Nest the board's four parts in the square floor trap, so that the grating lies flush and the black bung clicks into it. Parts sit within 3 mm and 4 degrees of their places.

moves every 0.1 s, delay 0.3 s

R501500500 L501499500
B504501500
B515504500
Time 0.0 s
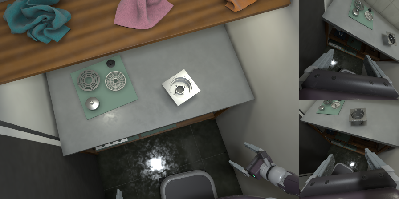C575 R590781260450574546568500573094e617671217 L451788215490574567586472543094e477680178

B528508500
B540511500
B550514499
B555515499
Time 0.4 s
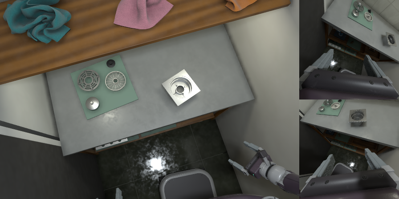C575 R589780263450573546568500573094e616671220 L449788217490573568586472543094e475680180

B555515500
B552515500
B544513499
B534509499
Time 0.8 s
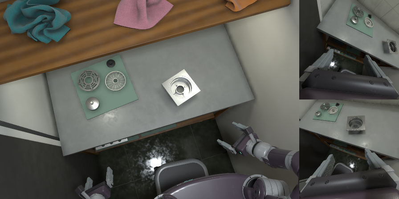C575 R577781285451574546568500573094e606671239 L438788240490574567586472543094e466680200

B521505500
hold
hold
hold
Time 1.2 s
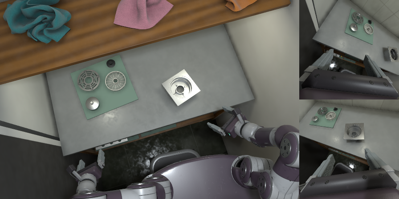C575 R569781302451574546568500573094e596671257 L429789257490574567586472543094e456680218

hold
hold
hold
hold
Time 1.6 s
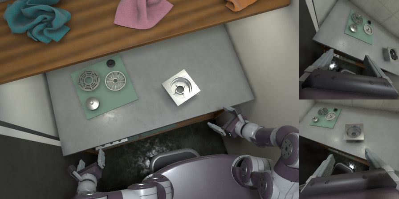C575 R570780301451574546568500573094e596671258 L430788256490573567586472543094e456680219

hold
L500503509500501502490
L497508522500501503500
L495512534501501504500
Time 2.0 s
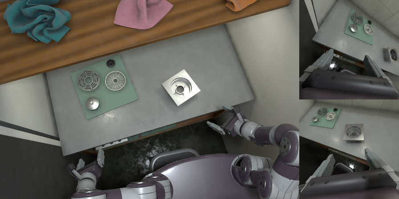C575 R569781302451574546568500573094e596671259 L429788257490574567586472543094e455680220

L493515541501502506500
L492517545501502506500
L493517546501502506500
L493517546501502507500
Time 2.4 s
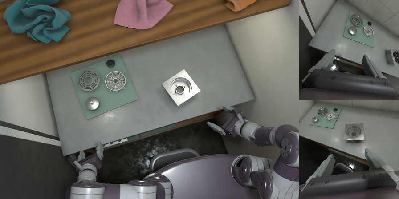C575 R569781302451574546568500573094e596671258 L427793268488572568588476541084e453683226

L493517546501502507500
L493516546502502507500
L493517546502502507500
L492517546501502507500
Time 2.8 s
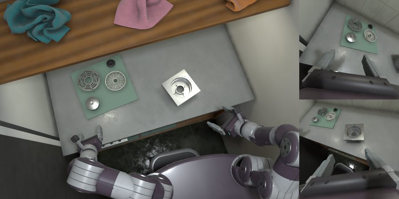C575 R569781302451574546568500573094e596671258 L423801289484570569591484537084e449692241

L493517545501502507500
L493517543502502507500
L494516539501502506500
L496512528501502505500
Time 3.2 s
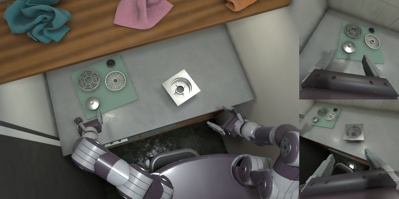C575 R569781302451574546568500573094e596671258 L420809310480568571594492534084e448702256

L498509519
L499505511501500502500
L500502505
L501501502
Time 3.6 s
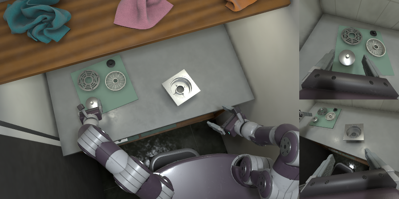C575 R569781302451574546568500573094e596671258 L417815325478565573595499530084e449712266

hold
hold
hold
hold
